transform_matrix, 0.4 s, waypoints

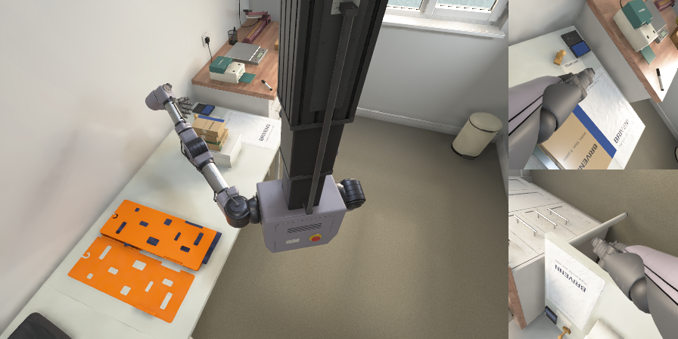R 544 -160 169, 74 66 13, 28 -14 -95, 29, tips 55 104 74, 30 143 97, 5 153 102, -20 145 98, -44 122 85. L 685 360 355, -7 -93 -37, -78 -18 60, 29, tips 55 -104 74, 30 -143 97, 5 -153 102, -20 -145 98, -44 -123 85. Base. Camera -548 219 1259, 64 -7 -76, -16 -99 -4
right matrix: 0.607 0.285 0.742 0.544 -0.740 -0.140 0.658 -0.160 0.291 -0.948 0.126 0.169; gripper: 0.029; thumb: 0.055 0.104 0.074; index: 0.030 0.143 0.097; middle: 0.005 0.153 0.102; ring: -0.020 0.145 0.098; little: -0.044 0.122 0.085
left matrix: 0.622 -0.780 -0.073 0.685 -0.331 -0.177 -0.927 0.360 0.710 0.601 -0.368 0.355; gripper: 0.029; thumb: 0.055 -0.104 0.074; index: 0.030 -0.143 0.097; middle: 0.005 -0.153 0.102; ring: -0.020 -0.145 0.098; little: -0.044 -0.123 0.085
base: 0.000 0.000 0.000

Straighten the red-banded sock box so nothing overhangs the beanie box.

right matrix: 0.611 0.287 0.738 0.544 -0.736 -0.137 0.663 -0.160 0.291 -0.948 0.128 0.169; thumb: 0.056 0.103 0.074; little: -0.045 0.122 0.085
left matrix: 0.570 -0.821 -0.040 0.685 -0.428 -0.255 -0.867 0.359 0.701 0.512 -0.496 0.380; gripper: 0.030; index: 0.030 -0.142 0.098; ring: -0.020 -0.144 0.098; little: -0.044 -0.124 0.084
